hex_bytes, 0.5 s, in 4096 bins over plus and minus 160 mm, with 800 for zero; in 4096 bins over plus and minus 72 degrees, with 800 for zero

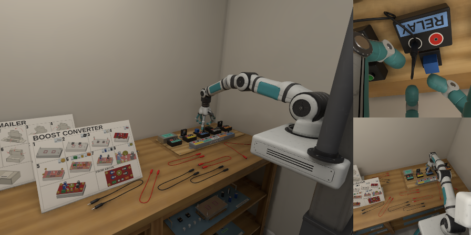R 236 463 1438, 4 99 14, -84 -5 54, 39, tips 0 -26 133, 113 -36 129, 16 22 133, -16 22 133, -113 -36 129. Base. Camera 570, 1 28 96, 100 -4 0

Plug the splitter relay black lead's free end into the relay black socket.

8337EF961800800800E0B80083C7E47E28078237E87DE7E48197DA7E481480681B800800800
